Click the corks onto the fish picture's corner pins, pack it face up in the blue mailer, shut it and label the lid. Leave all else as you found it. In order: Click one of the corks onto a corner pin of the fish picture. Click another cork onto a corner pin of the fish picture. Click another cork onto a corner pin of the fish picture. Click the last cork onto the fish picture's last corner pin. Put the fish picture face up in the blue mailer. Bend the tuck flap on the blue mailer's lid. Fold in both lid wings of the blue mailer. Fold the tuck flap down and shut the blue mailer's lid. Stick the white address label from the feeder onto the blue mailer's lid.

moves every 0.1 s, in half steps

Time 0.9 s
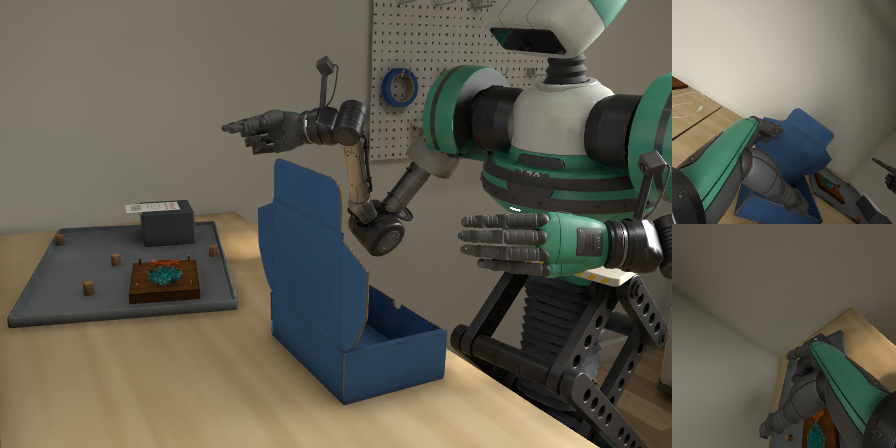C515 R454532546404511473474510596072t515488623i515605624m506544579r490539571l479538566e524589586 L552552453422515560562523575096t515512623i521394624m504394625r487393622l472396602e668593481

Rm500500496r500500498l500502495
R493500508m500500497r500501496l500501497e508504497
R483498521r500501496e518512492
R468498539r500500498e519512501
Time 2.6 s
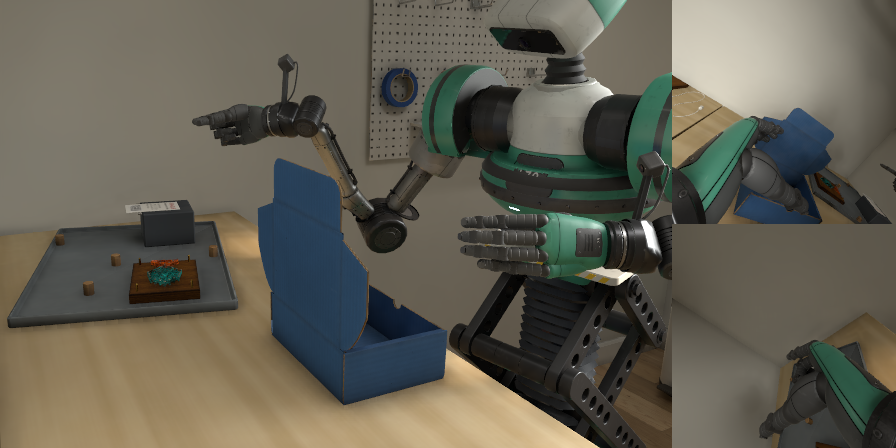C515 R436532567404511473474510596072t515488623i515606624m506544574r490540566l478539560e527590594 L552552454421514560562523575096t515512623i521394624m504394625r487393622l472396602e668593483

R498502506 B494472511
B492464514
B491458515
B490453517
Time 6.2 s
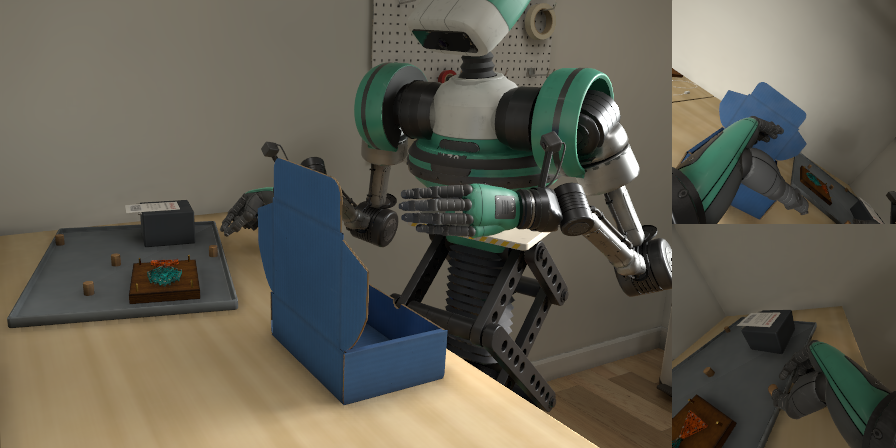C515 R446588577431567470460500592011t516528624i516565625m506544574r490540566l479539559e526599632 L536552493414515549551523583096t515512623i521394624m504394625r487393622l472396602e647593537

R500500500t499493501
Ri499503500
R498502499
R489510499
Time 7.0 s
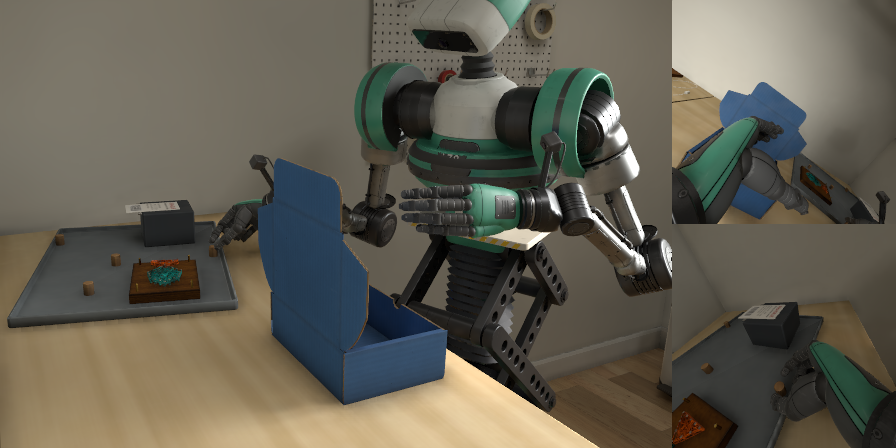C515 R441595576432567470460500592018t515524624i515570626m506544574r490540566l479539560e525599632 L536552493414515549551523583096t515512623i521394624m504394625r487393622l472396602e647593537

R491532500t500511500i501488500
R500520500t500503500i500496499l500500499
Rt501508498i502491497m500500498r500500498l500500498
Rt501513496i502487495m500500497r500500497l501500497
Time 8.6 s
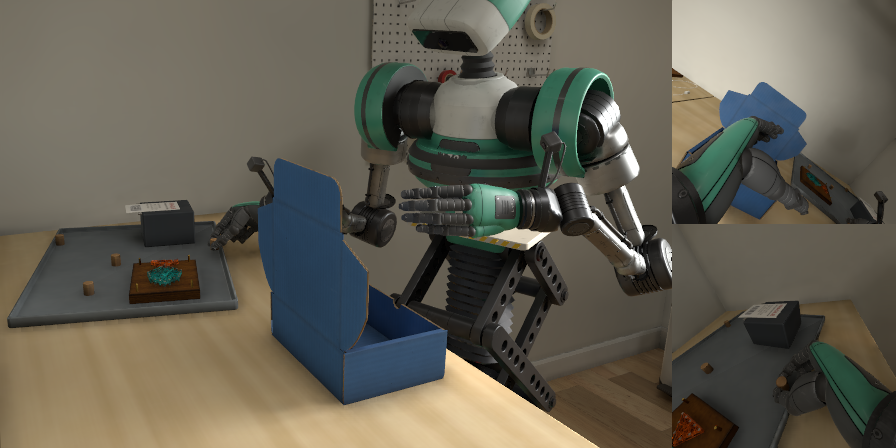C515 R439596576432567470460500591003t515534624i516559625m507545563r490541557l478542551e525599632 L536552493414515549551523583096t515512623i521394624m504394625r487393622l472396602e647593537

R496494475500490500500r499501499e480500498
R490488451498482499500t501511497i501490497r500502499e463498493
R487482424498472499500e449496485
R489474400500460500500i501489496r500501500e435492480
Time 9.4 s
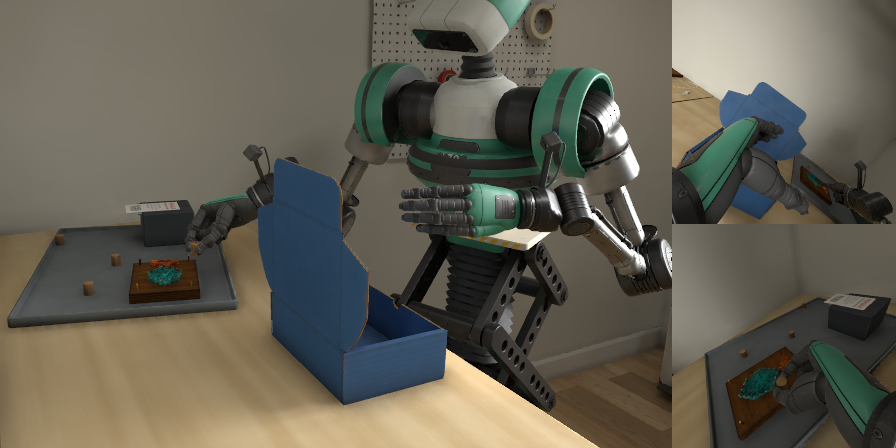C515 R439585534459567438417499555002t515535624i516559625m507545563r490543556l478542551e500594624 L536552493414515549551523583096t515512623i521394624m504394625r487393622l472396602e647593537

R520464365498430499500e392438489
R520470381498432499500e393422503
R513480407498436499500e399408517
R495488438498446499500e410398530
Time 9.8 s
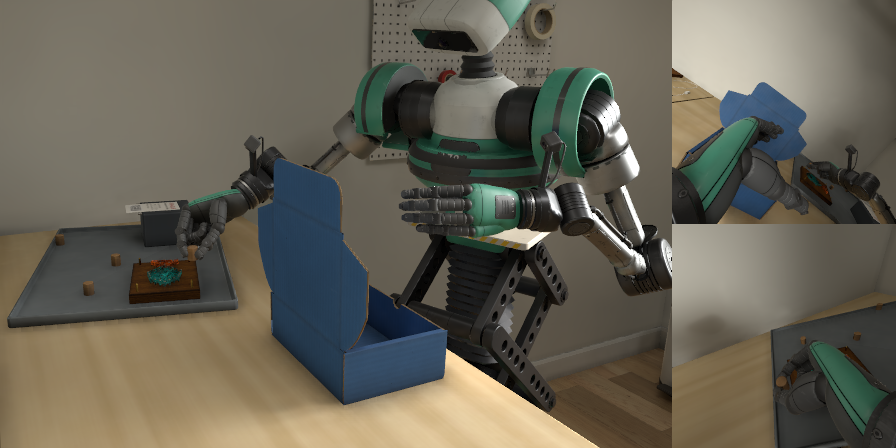C515 R443580512487567427402499517002t515535624i517559625m507545563r490543556l478542551e478579623 L536552493414515549551523583096t515512623i521394624m504394625r487393622l472396602e647593537

R476494469498456499500e425396541
R456490496498468499500e440396547
R442486518499480497500e455402548
R431480535501488498500e469410547
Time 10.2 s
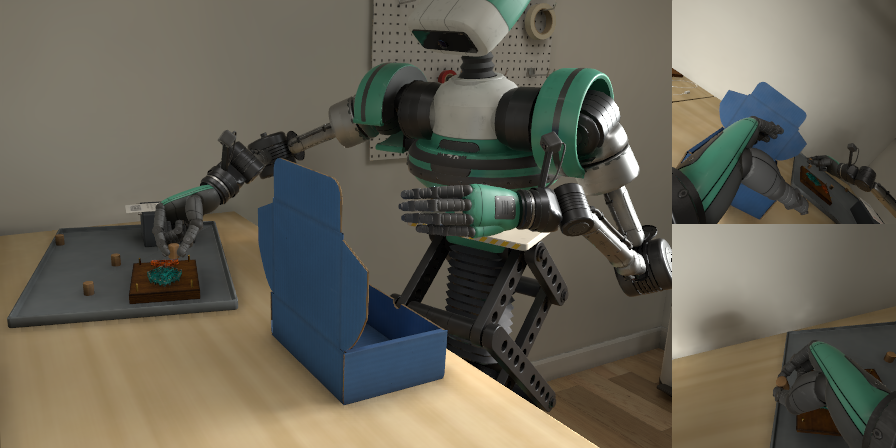C515 R434578510505567426400500493002t515535624i517559625m507545563r490543556l478542551e465558631 L536552493414515549551523583096t515512623i521394624m504394625r487393622l472396602e647593537

R428476543500496500500e482422545
R437476543e491438536
R449478538500502500500e497454530
R463482530500504500500e499472518
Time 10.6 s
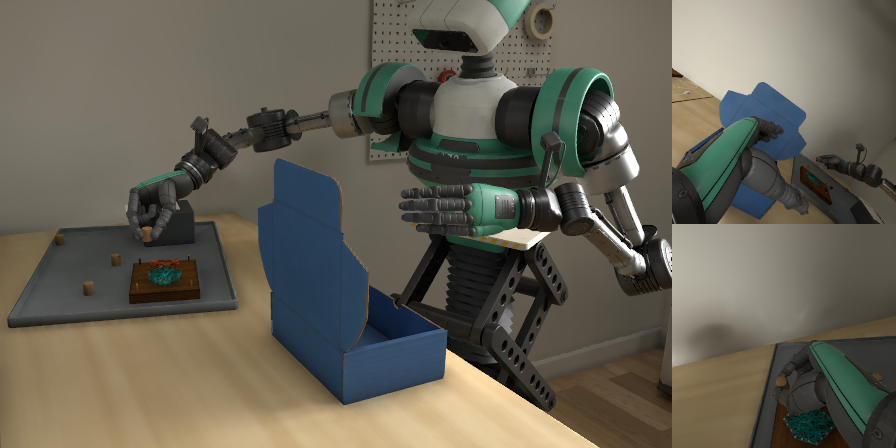C515 R421573519505567426400500493002t515535624i517559625m507545563r490543556l478542551e462545639 L536552493414515549551523583096t515512623i521394624m504394625r487393622l472396602e647593537

R479490518t503515495e500484512
R492496507
hold
hold
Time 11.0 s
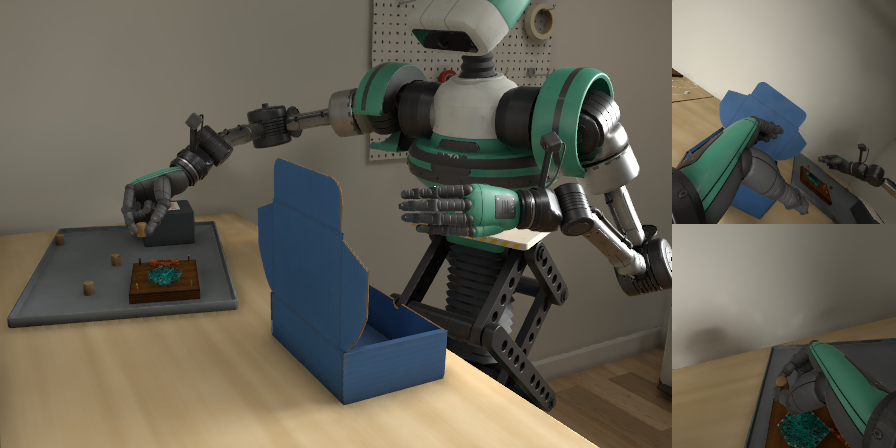C515 R419573520504567426400500494002t516535624i517559625m507545563r490543556l478542551e462543641 L536552493414515549551523583096t515512623i521394624m504394625r487393622l472396602e647593537

R501516498
R501536498
R502558501
R502570501
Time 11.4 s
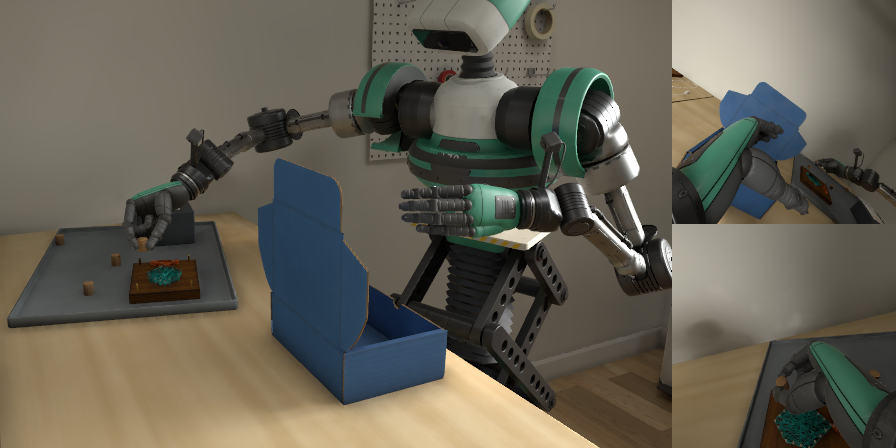C515 R419581520504567426400500494002t516535624i517559625m507545563r490543556l478542551e463545640 L536552493414515549551523583096t515512623i521394624m504394625r487393622l472396602e647593537

R502564501
R500546500
R500524500
hold
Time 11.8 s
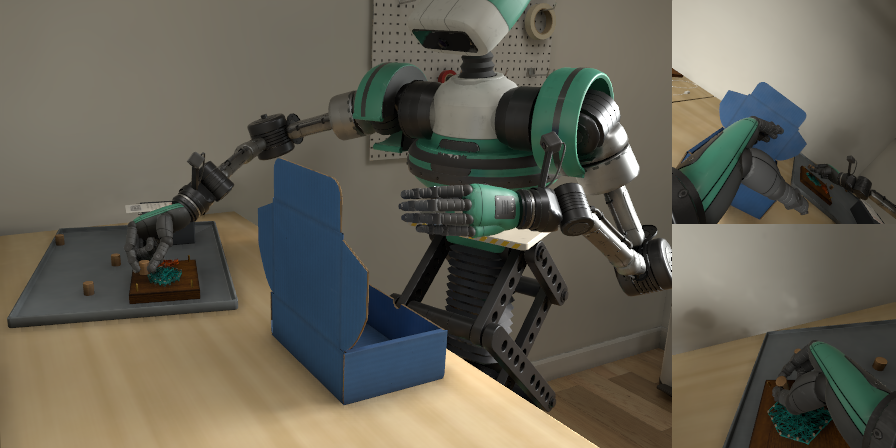C515 R419590520504567426400500494002t516535624i517559625m507545563r490543556l478542551e463548640 L536552493414515549551523583096t515512623i521394624m504394625r487393622l472396602e647593537

hold
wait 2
R498498483
R496500466
R494500460
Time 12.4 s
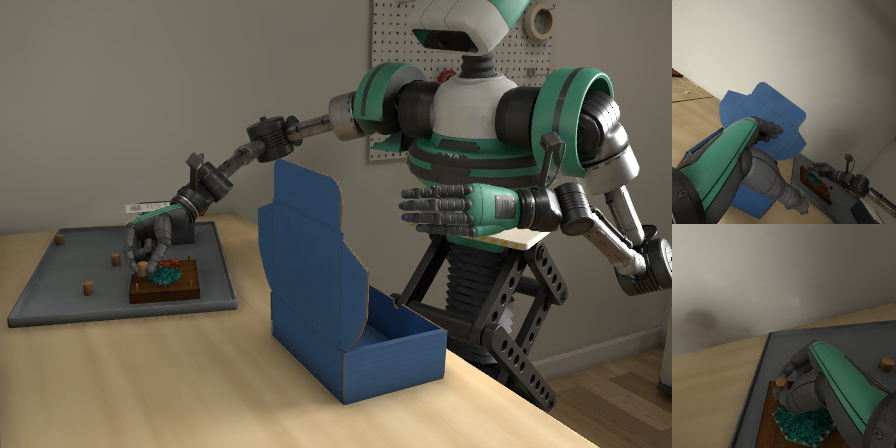C515 R419590517505567426400500494002t516535624i517559625m507545563r490543556l478542551e463550636 L536552493414515549551523583096t515512623i521394624m504394625r487393622l472396602e647593537

R493502467
R495502477
R499502486
R500504496t503516494i501486495e497498494
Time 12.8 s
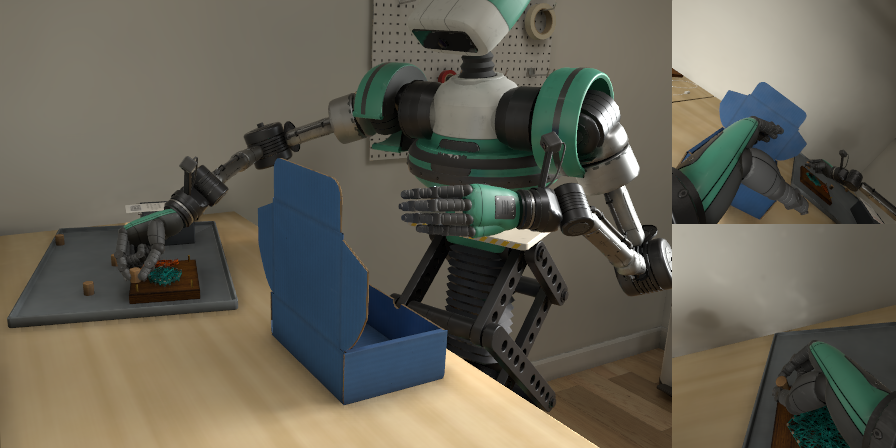C515 R418590512504567426400500494002t516535624i517559625m507545563r490543556l478542551e462553631 L536552493414515549551523583096t515512623i521394624m504394625r487393622l472396602e647593537

R500508500
R499510502
R500510500
R500508500
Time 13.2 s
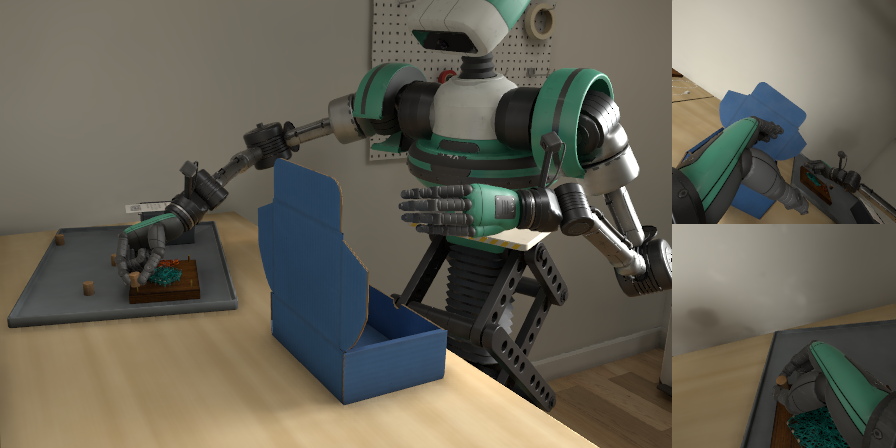C515 R418592511504567426400500494002t518536624i516559625m507545563r490543556l478542551e462553631 L536552493414515549551523583096t515512623i521394624m504394625r487393622l472396602e647593537

hold
R500500500t500514495
hold
R500500500t500511496i502489496
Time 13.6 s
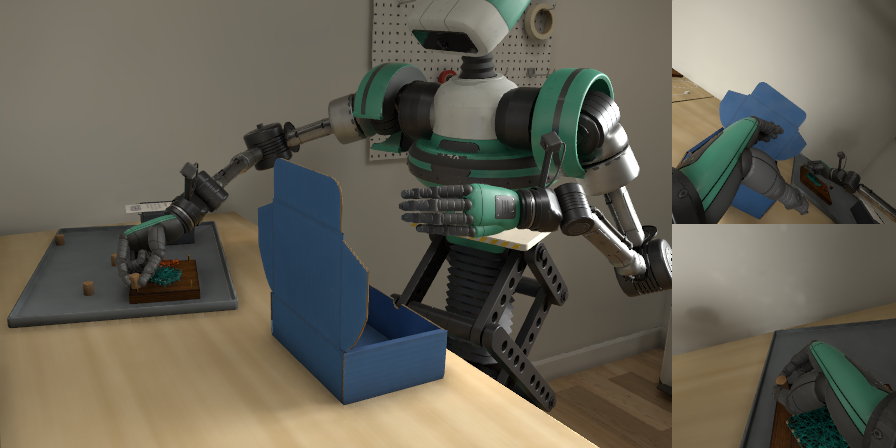C515 R418593511504567426400500494002t517535624i516559625m507545563r490543556l478542551e462553631 L536552493414515549551523583096t515512623i521394624m504394625r487393622l472396602e647593537

R500506500t500504499i500496499
R500510500t501500500i500501500
R500508500t501499500i500501500
R500502500t500499500i500502500
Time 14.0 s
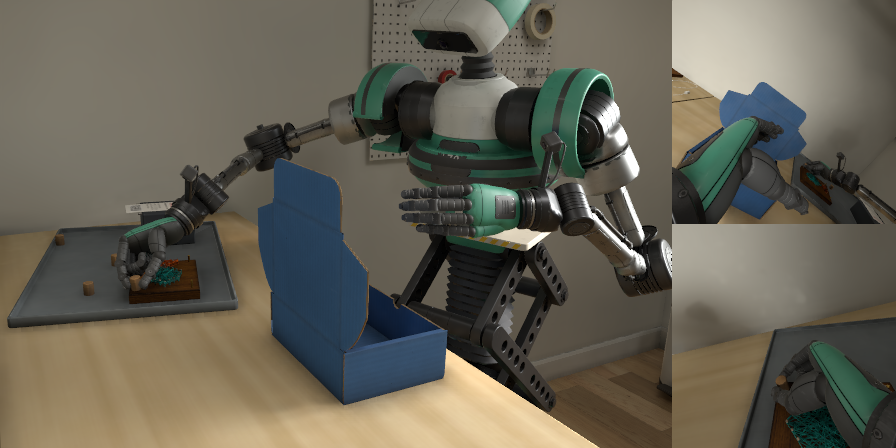C515 R418594511504567426400500494005t518533624i516561625m507545563r490543556l478542551e463554631 L536552493414515549551523583096t515512623i521394624m504394625r487393622l472396602e647593537

R500484500t500498500i500502500
R502468501t499495500i499505500m500500502r500499501l500499501
R508466502t498495500m500501504r500500503l500500503
R516476504t498496500i500504500m500499506r500499504l500499503
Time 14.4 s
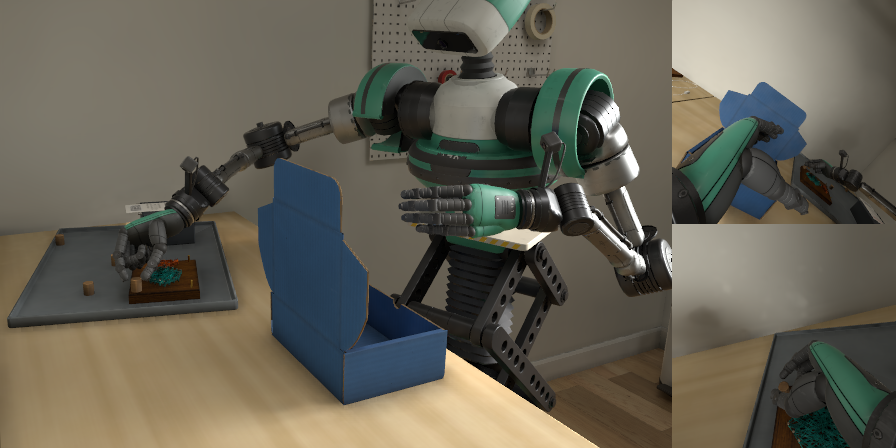C515 R418590512504567426400500494011t517529624i515565625m507545565r490543557l478541552e462552631 L536552493414515549551523583096t515512623i521394624m504394625r487393622l472396602e647593537

R521486507t498497500i500502500m500499503r500499503l501497504
R520496509m500498505r500497504l501498504
R515508506m499499505r500498504l501499503
R508518502m499500505r500498503
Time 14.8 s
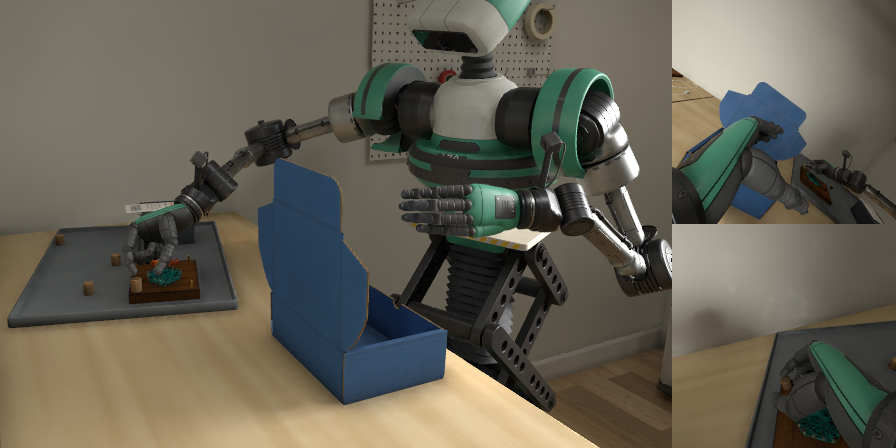C515 R422589513504567426400500494014t515526624i515567625m507543571r490540563l479539557e462551634 L536552493414515549551523583096t515512623i521394624m504394625r487393622l472396602e647593537

R503524499r500500502l500500502
R502530501r500500502
R502538501
R503546499
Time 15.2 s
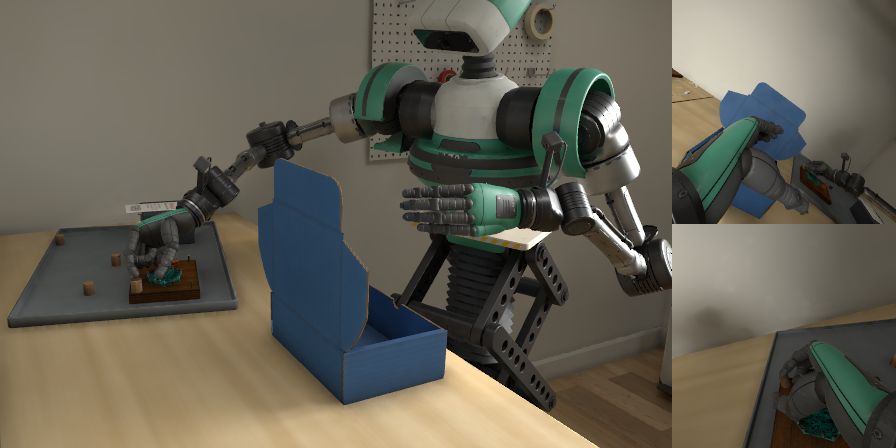C515 R422590513503566425400498494014t515526624i517566625m506544574r490540565l478539559e463553634 L537552493414515549551523583096t515512623i521394624m504394625r487393622l472396602e647593537

R503546499r500501501
Ri497502501
Ri497503501
R504542497507500492500i496503501
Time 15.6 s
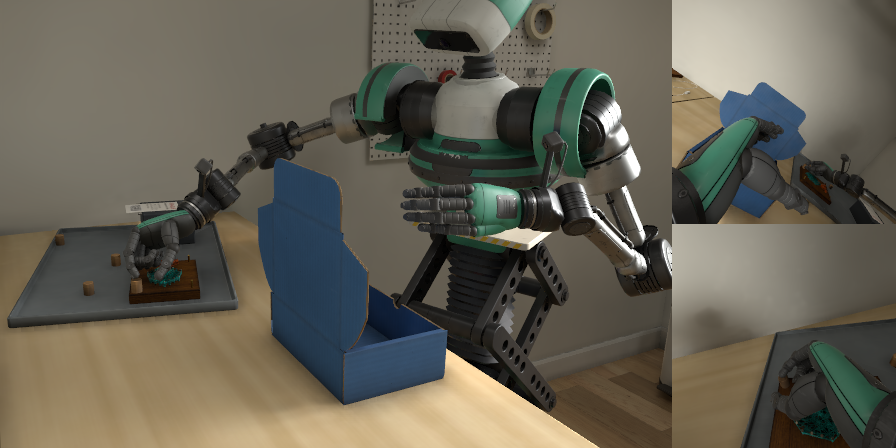C515 R422590513502565424400496494013t515526624i518565625m506544574r490540566l478539559e463553634 L537552493414515549551523583096t515512623i521394624m504394625r487393622l472396602e647593537

R504538497t500497500i495507501
R501520498i494508501
R497496501e494482499
R480464507510496494500i494507501
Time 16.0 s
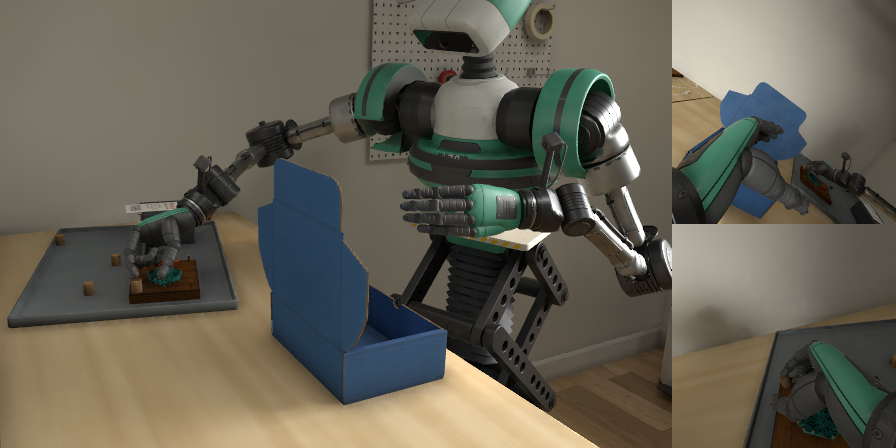C515 R422589513504567426400499494019t515524624i514570625m506544574r490540566l478539559e463552634 L536552493414515549551523583096t515512623i521394624m504394625r487393622l472396602e647593537

R460438519513490498500i495507501
R436442533516484500500i499500500
R419470544520480502500i501497499
R409500548521478503500i501496499
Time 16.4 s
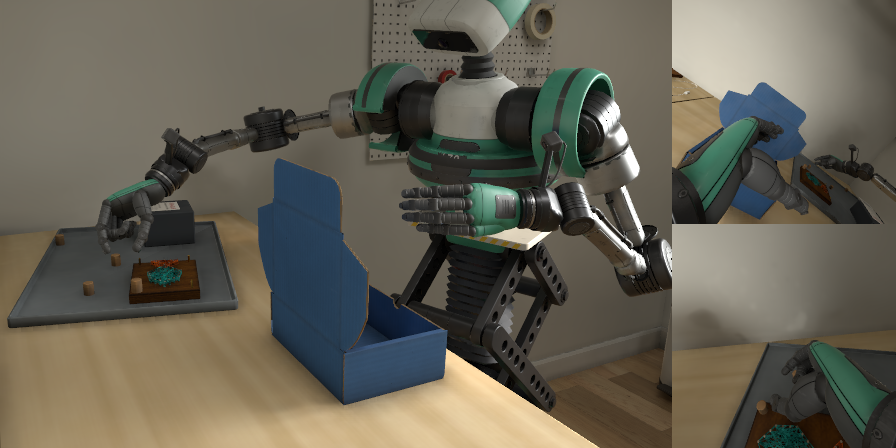C515 R408580521511576436402500482020t515523624i514572626m506544574r490540566l478539559e461544635 L536552493414515549551523583096t515512623i521394624m504394625r487393622l472396602e647593537

R415520542519480503500
R438534530514484503500
R465538517511490501500
R486526508506496501500
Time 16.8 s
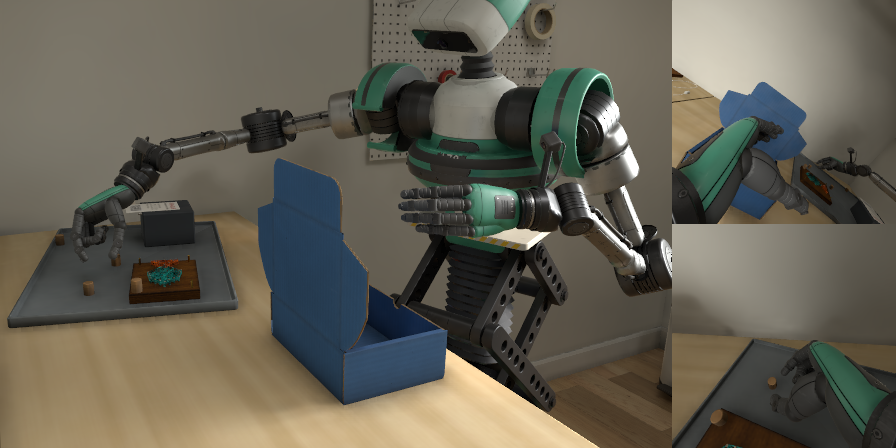C515 R397587527516582444404501473019t515523624i515571625m506544574r490540566l478539559e460544632 L536552493414515549551523583096t515512623i521394624m504394625r487393622l472396602e647593537

R498512504502498501500
hold
hold
R497508489
